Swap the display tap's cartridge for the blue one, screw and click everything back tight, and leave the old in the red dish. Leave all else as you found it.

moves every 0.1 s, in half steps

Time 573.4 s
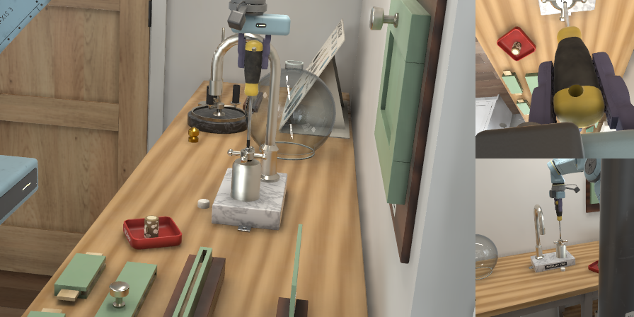C519 R508573596501600498600499502031e426525596

R501518502500520500500
R505512510502568501500
R511512514501596502500
R512512514499606502500
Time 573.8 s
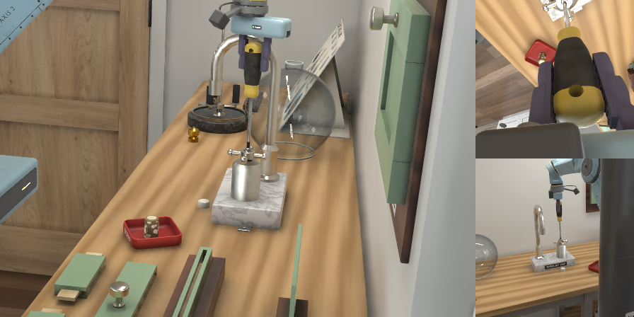C519 R509574598500600498588499452031e427525598

R515512513500610500500
R518512510500612500500
R521512506502614501500
R522510503500616500500
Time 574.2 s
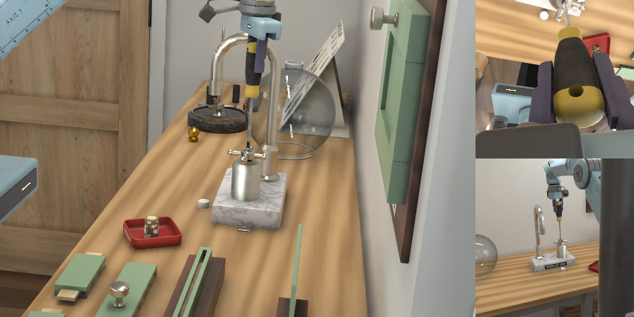C519 R512574600498600498533499406031e431529603

R521510498500614500500
R519510493500614500500
R517510491501616498500
R516510488500616500500
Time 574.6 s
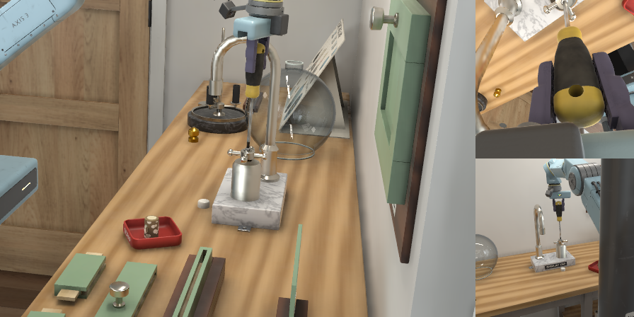C519 R515574598498600500442499419031e436533606

R513510485500614500500
R509510484500612500500
R505510483500612500500
R503510484499610502500
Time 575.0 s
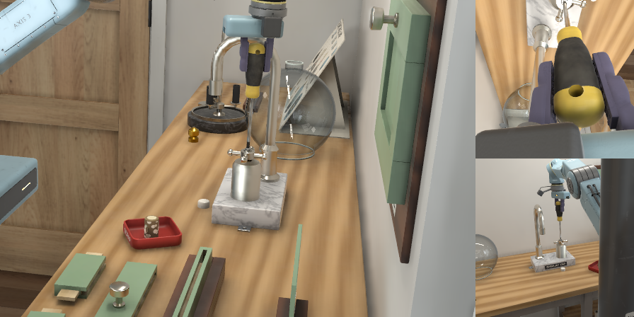C519 R517574595499600502401499489031e437536607

R500510485498608501500
R496510486498606501500
R493510488499606502500
R491510489499606502500
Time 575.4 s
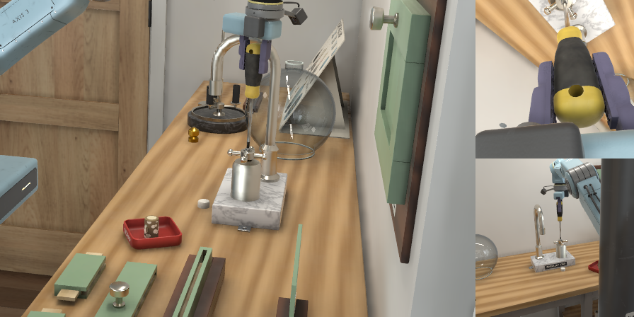C519 R515574592501600503422499563031e437534609

R490510493498604501500
R487510496498606501500e487486523
R486510498499608502500
R490510499499582502500
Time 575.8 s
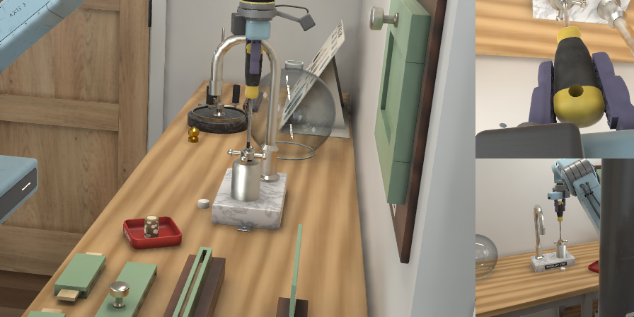C519 R512574591502600502488499599031e434531614

R496510501499536502500
R499510502
hold
hold
